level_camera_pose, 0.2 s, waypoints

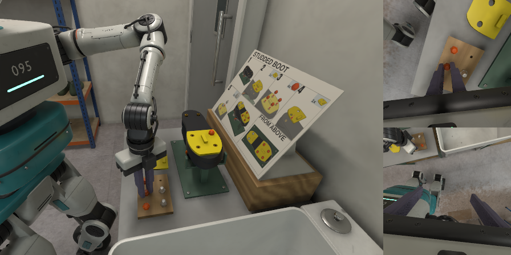R -293 89 194, 0 100 0, -12 0 -99, 128. L -110 507 419, 0 100 0, 73 0 68, 17. Base. Camera 536, 3 54 84, 100 -6 0
R427522298500600500488500401128 L473627355500600500573500568017 B500500500

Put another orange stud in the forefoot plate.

L473623355500600500573500568000
